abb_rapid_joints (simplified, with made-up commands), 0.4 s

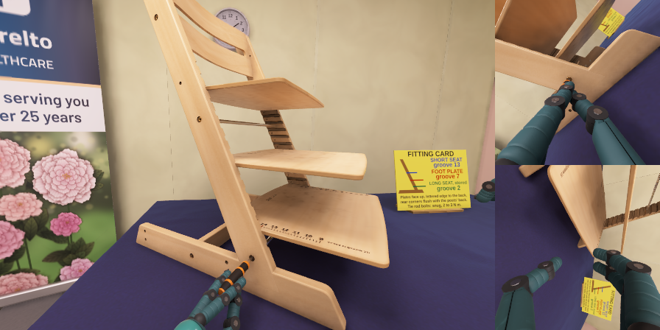R joints 33 104 -51 120 -1 -12 96, 492 -389 239, 83 25 -50, 47 15 87, 46, tips 0 -32 145, 12 31 147, -12 31 146. L joints 25 24 -52 84 87 29 -17, 526 18 73, 89 -46 5, -25 -58 -78, 0, tips 0 -9 148, 12 -13 157, -12 -35 158. Torso joints 484. Base. Head 0 9. Camera 200 0 361, 99 0 -15, 0 -100 0
T_ROB_R: MoveAbsJ [32.6,103.7,-51.5,120.2,-0.9,-12.2,96.2], v10, fine, tool0;
T_ROB_R: g_MoveTo 46.0;
T_ROB_R: Set_thumb [0.0,-32.1,145.2];
T_ROB_R: Set_index [11.5,31.0,146.6];
T_ROB_R: Set_middle [-11.5,31.1,146.4];
T_ROB_L: MoveAbsJ [25.5,23.6,-52.4,83.8,86.5,28.9,-16.6], v10, fine, tool0;
T_ROB_L: g_MoveTo 0.0;
T_ROB_L: Set_thumb [0.0,-8.9,148.2];
T_ROB_L: Set_index [11.5,-12.7,156.5];
T_ROB_L: Set_middle [-11.5,-35.4,157.6];
Set_torso [484.0];
Set_base [0.0,0.0,0.0];
Set_head [-0.1,8.6];

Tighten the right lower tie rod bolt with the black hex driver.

T_ROB_R: MoveAbsJ [32.9,103.6,-51.8,120.0,-0.4,-12.1,95.7], v10, fine, tool0;
T_ROB_R: Set_thumb [0.0,-32.2,145.2];
T_ROB_R: Set_index [11.5,30.9,146.7];
T_ROB_R: Set_middle [-11.5,31.3,146.7];
T_ROB_L: MoveAbsJ [26.1,23.3,-52.3,82.5,85.8,28.6,-20.6], v20, fine, tool0;
T_ROB_L: Set_thumb [0.0,-43.7,117.2];
T_ROB_L: Set_index [11.5,-17.0,156.8];
T_ROB_L: Set_middle [-11.5,29.7,136.4];
Set_base [0.1,-0.1,0.0];
